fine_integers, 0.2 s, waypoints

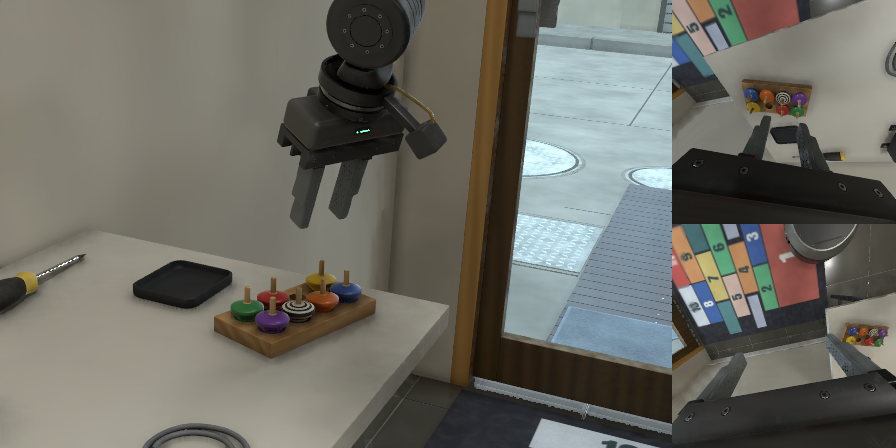R 499 -387 313, 0 0 -100, 0 100 0, 110. L 619 -44 153, 30 -20 -93, 48 88 -4, 37. Camera 271 738 432, 37 -87 -32, -91 -40 5
49875,-38699,31323,-15,-31413,57,11000,61889,-4353,15345,6749,27060,-1777,3669

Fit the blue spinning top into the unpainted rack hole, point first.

49916,-38682,31324,-13,-31413,32,11000,62180,-9460,12503,7974,25881,-2150,2557
